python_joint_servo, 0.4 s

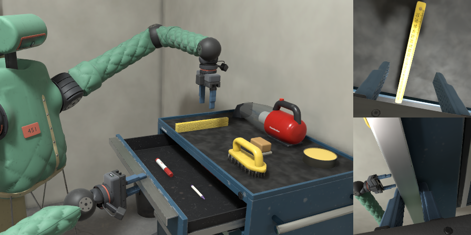R joints 36 60 -52 138 -143 11 -63, 591 -69 64, 47 88 0, 0 0 -100, 24. L joints 136 59 -123 113 113 -89 92, 669 348 217, 0 1 -100, 71 -71 0, 69. Torso joints 522. Camera 1030 -964 606, -33 89 -32, 93 35 2
right.servo_j([0.632, 1.042, -0.905, 2.408, -2.489, 0.198, -1.096])
right.gripper.move(0.024)
left.servo_j([2.376, 1.032, -2.149, 1.977, 1.965, -1.548, 1.610])
left.gripper.move(0.069)
torso.move(0.522)

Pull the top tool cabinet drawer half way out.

right.servo_j([0.638, 1.044, -0.910, 2.409, -2.494, 0.198, -1.089])
right.gripper.move(0.000)
left.servo_j([2.376, 1.031, -2.149, 1.976, 1.965, -1.549, 1.609])
